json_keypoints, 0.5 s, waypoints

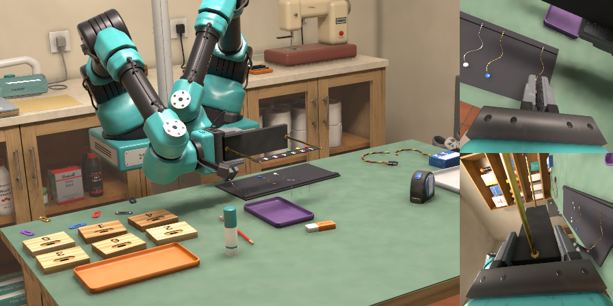R 699 -140 931, -7 100 -1, 0 -1 -100, 60. L 610 -114 838, 74 19 -65, 26 -96 1, 8. Camera 2222 -937 1401, -86 44 -27, 47 88 -5
{"right": {"points": [707.1, -259.9, 931.8, 698.7, -139.8, 970.7, 698.5, -140.5, 890.8]}, "left": {"points": [522.0, -136.9, 916.0, 614.0, -127.2, 838.4, 606.8, -100.5, 838.0]}}

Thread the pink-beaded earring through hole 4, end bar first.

{"right": {"points": [707.3, -259.9, 931.5, 698.6, -140.2, 966.6, 698.7, -140.1, 896.6]}, "left": {"points": [522.1, -135.9, 997.1, 616.8, -124.2, 923.1, 607.3, -99.0, 919.9]}}
